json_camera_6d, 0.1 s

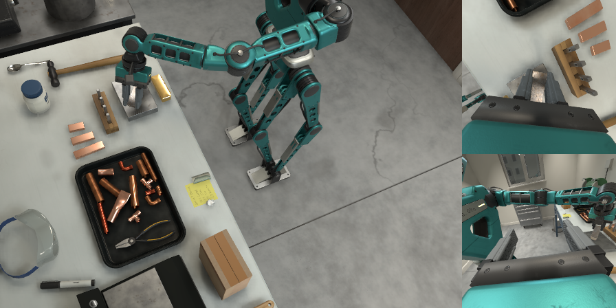R -134 -578 1449, 46 82 -32, -88 37 -30, 94. L -304 -160 1435, -17 76 63, -97 -23 2, 27. Camera 2168, 9 -48 -87
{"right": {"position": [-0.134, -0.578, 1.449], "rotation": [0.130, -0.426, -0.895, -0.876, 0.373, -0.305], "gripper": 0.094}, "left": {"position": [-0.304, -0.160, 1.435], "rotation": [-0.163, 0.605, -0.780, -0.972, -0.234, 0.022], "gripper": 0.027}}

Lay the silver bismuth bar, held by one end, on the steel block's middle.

{"right": {"position": [-0.134, -0.578, 1.448], "rotation": [0.130, -0.426, -0.895, -0.876, 0.373, -0.305], "gripper": 0.094}, "left": {"position": [-0.315, -0.167, 1.453], "rotation": [-0.185, 0.599, -0.779, -0.966, -0.256, 0.033], "gripper": 0.000}}
